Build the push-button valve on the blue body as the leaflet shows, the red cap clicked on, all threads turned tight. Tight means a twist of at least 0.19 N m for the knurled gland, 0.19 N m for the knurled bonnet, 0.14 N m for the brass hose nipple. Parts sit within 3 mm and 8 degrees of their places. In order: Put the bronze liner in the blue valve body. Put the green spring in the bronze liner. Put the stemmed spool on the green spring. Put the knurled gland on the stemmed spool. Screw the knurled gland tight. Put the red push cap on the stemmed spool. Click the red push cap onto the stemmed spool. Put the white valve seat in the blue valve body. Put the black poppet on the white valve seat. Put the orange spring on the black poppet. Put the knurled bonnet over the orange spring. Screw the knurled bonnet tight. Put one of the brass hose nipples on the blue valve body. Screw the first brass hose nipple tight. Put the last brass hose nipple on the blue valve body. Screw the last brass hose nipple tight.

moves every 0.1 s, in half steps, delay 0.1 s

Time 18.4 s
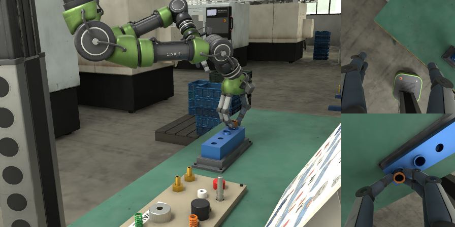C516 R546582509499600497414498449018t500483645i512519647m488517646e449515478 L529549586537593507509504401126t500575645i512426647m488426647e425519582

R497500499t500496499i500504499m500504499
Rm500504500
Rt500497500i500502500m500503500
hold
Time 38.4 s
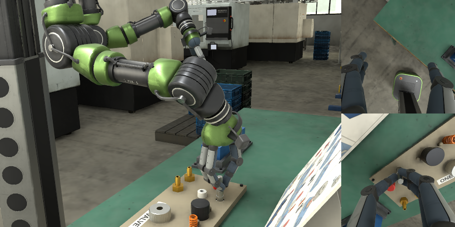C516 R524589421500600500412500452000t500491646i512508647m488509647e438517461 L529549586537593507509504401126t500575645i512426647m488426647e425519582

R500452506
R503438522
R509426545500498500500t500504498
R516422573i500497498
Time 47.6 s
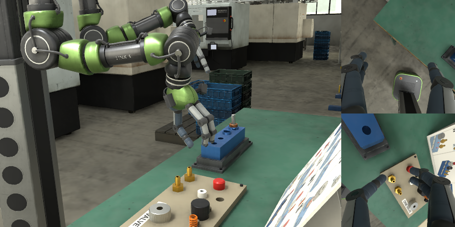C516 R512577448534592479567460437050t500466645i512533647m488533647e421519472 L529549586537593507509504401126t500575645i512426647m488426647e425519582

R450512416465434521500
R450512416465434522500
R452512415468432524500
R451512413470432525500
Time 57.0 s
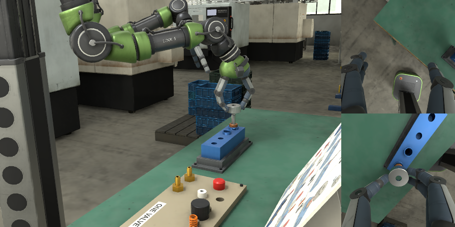C516 R546569508500600499401500487035t500473645i512526647m488526647e446516479 L529549586537593507509504401126t500575645i512426647m488426647e425519582

R498512501
R498512501
R497512499
R497512499
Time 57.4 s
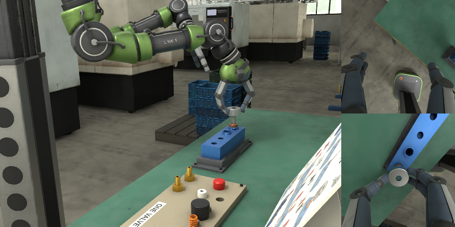C516 R546572508500600498401499488035t500473645i512526647m488526647e447516479 L529549586537593507509504401126t500575645i512426647m488426647e425519582

R497512499
R497512499
R497512499
R497512499
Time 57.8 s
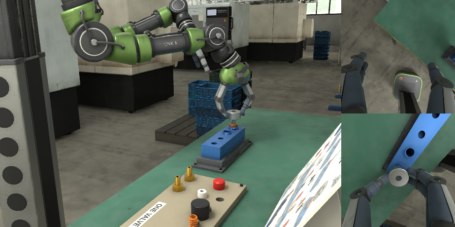C516 R546574508500600498401499488035t500473645i512526647m488526647e447516479 L529549586537593507509504401126t500575645i512426647m488426647e425519582

R497510499
R500510500
R498510501
R498512501
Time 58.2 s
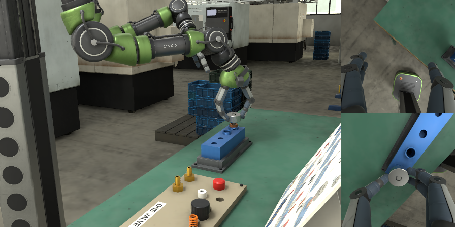C516 R546577508500600498401500488035t500473645i512526647m488526647e447516479 L529549586537593507509504401126t500575645i512426647m488426647e425519582

R497512499
R497512499
R499512498
R497512499
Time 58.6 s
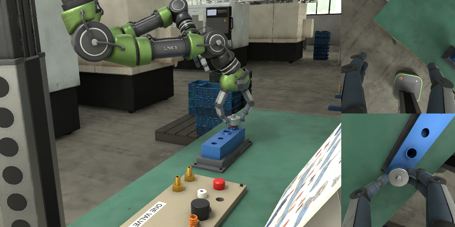C516 R546579508500600498401500488035t500473645i512526647m488526647e447516479 L529549586537593507509504401126t500575645i512426647m488426647e425519582

R497512499
R498510501
hold
hold
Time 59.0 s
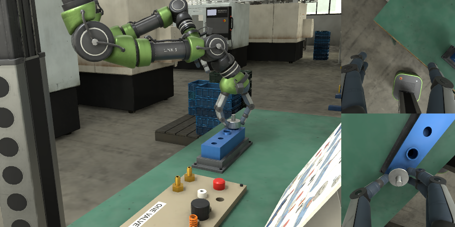C516 R546581508500600498401500488035t500474645i512526647m488526647e447516479 L529549586537593507509504401126t500575645i512426647m488426647e425519582

hold
R497500499502510499500
R499500498502522499500
R499500498502534499500
R499498498502538499500
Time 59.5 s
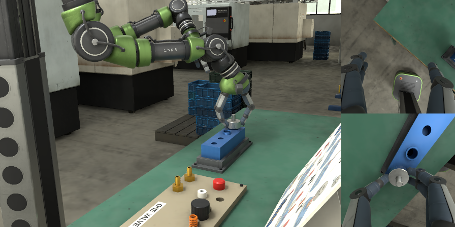C516 R546581508500600499400500493035t500474645i512526647m488526647e447516479 L529549586537593507509504401126t500575645i512426647m488426647e425519582

R499498498502540499500
R499500498502544499500
R497500497502568499500
R497500497500594500500i500491498
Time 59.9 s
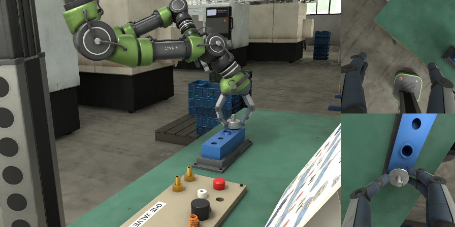C516 R546581508500600500402500521035t500474645i512526647m488526647e449515481 L529549586537593507509504401126t500575645i512426647m488426647e425519582

R497500497500614500500
R497500499500622500500
R497500499500622500500
R497498499498622501500
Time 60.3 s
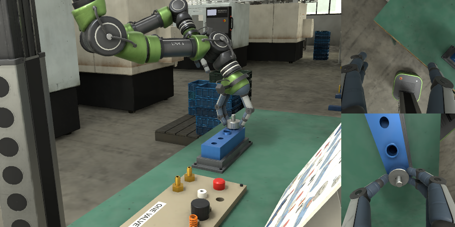C516 R546582508500600501429499571035t500474645i512526647m488526647e455513485 L529549586537593507509504401126t500575645i512426647m488426647e425519582

R496498499498622501500
R496500499498622501500
R496500499500622500500
R496498499501622502500
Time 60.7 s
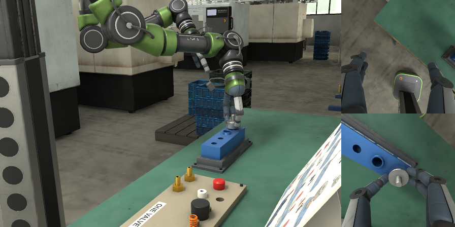C516 R546582508501600501505499600035t500473645i512526647m488526647e471504492 L529549586537593507509504401126t500575645i512426647m488426647e425519582

R496498499501622502500
R496498499501616502500
R496498499499580503500
hold
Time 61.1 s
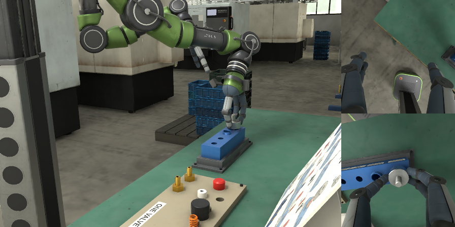C516 R546582508500600501570499572035t500473645i512526647m488526647e481496492 L529549586537593507509504401126t500575645i512426647m488426647e425519582

R496498499500512500500
hold
hold
hold
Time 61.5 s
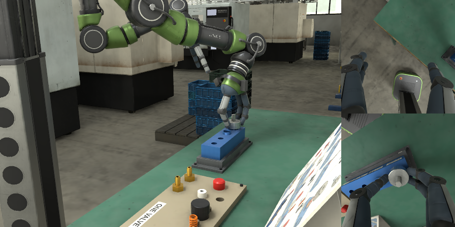C516 R545582508500600500577500564035t500474645i512526647m488526647e482496492 L529549586537593507509504401126t500575645i512426647m488426647e425519582

R497498499500488500500t500508498i500493498m500493498
R497498499500472500500t500503500i500498500m500498500
R497498499500434500500t500499500i500501500m500501500
R497498499500398500500t500498500i500502500m500502500
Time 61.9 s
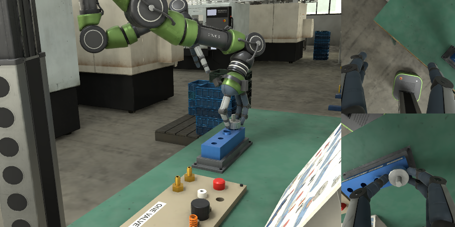C516 R546582508500600501566500575037t500472645i512527647m488526647e480497492 L529549586537593507509504401126t500575645i512426647m488426647e425519582

R497498499500372500500t500497500i500503500m500503500
R499498498499364498500t500497500i500503500m500503500
R501498497499362498500
R499498498499362498500
